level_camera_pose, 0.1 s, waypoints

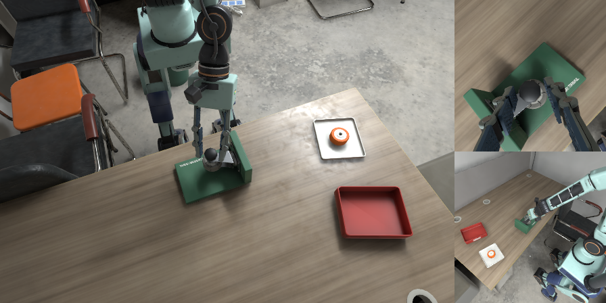R -67 589 320, -10 86 -50, -98 -1 19, 44. Base. Camera 693, -4 88 47, 100 5 0
R483647330490586450402499519044 B500500500

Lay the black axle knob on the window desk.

R484647330481580442405500532044
